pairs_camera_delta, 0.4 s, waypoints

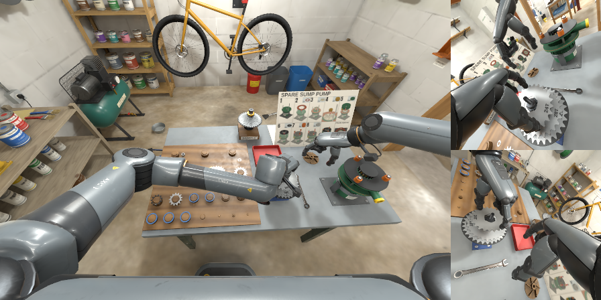R 357 27 625, 1 64 77, -80 -46 39, 50, tips 16 1 124, 28 91 125, 6 44 75, -13 40 66. L 232 100 626, 13 56 82, -68 65 -34, 53, tips 16 1 123, 28 -90 123, 6 -45 64, -14 -43 56. Base. Head 0 50. Camera 707, 0 -64 -77

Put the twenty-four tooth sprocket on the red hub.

R: position x=+0 y=+0 z=+0 rotation rx=-0.1 ry=+0.0 rz=+0.3 grip=-1 thumb thumb_x=+0 thumb_y=+1 thumb_z=+0 index index_x=+0 index_y=+0 index_z=+0 middle middle_x=+0 middle_y=+0 middle_z=+0 ring ring_x=+0 ring_y=+0 ring_z=+0 | L: position x=+2 y=+3 z=+3 rotation rx=+0.1 ry=+0.1 rz=+0.0 grip=-15 thumb thumb_x=+2 thumb_y=-20 thumb_z=+1 index index_x=-1 index_y=+18 index_z=-1 middle middle_x=+0 middle_y=+1 middle_z=+0 ring ring_x=+0 ring_y=+1 ring_z=+0 | base forward=+0 left=+0 turn_left=+0.0 | head pan=-0.1 tilt=+0.0
